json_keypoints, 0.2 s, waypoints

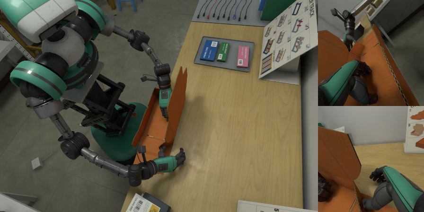R 595 -234 43, -8 74 -66, 99 11 0, 63, tips 14 8 125, 21 86 125, 4 87 125, -12 87 122, -28 90 109. L 506 -27 16, 15 2 -99, -22 98 -2, 63, tips 9 -9 124, 19 -87 124, 4 -86 125, -12 -87 122, -28 -89 109. Base. Camera 744 -468 889, -29 44 -85, 94 31 -15
{"right": {"points": [604.5, -323.4, 123.0, 553.8, -238.7, 43.2, 636.3, -229.6, 43.5], "thumb": [14.3, 8.4, 124.7], "index": [21.0, 86.3, 125.3], "middle": [4.1, 86.6, 125.3], "ring": [-12.4, 87.4, 121.6], "little": [-27.8, 89.7, 109.1]}, "left": {"points": [488.2, -28.7, 135.0, 497.1, 13.8, 15.8, 515.2, -67.0, 17.1], "thumb": [8.6, -8.7, 123.5], "index": [18.6, -87.0, 124.3], "middle": [3.6, -85.9, 125.2], "ring": [-12.3, -86.9, 121.8], "little": [-27.7, -88.8, 109.4]}, "base": [0.0, 0.0, 0.000]}

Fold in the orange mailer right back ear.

{"right": {"points": [591.0, -308.9, 107.3, 538.2, -211.0, 45.6, 622.0, -202.0, 45.8], "thumb": [15.1, 7.1, 124.7], "index": [20.9, 86.4, 125.3], "middle": [4.1, 87.1, 125.2], "ring": [-12.4, 87.2, 121.6], "little": [-27.8, 89.8, 109.2]}, "left": {"points": [487.6, -27.4, 118.1, 494.2, 16.5, -0.7, 511.9, -64.0, -1.0], "thumb": [14.7, -8.1, 124.4], "index": [21.1, -85.2, 125.0], "middle": [3.6, -86.2, 125.2], "ring": [-12.3, -87.1, 121.8], "little": [-27.7, -88.3, 109.4]}, "base": [-0.1, 0.0, 0.000]}
